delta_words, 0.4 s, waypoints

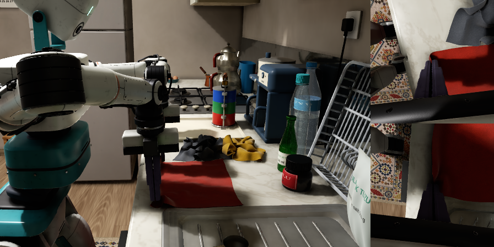R -73 414 757, 5 100 0, 100 -5 6, 1. L -76 415 1000, 3 100 0, 100 -3 6, 2. Base. Camera 446, 0 29 96, 100 0 0

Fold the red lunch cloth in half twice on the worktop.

R right 19 up 24 away 1 tipleft 1 close 1 L right 15 up 25 away 1 tipaway 0 close 2 B500500500
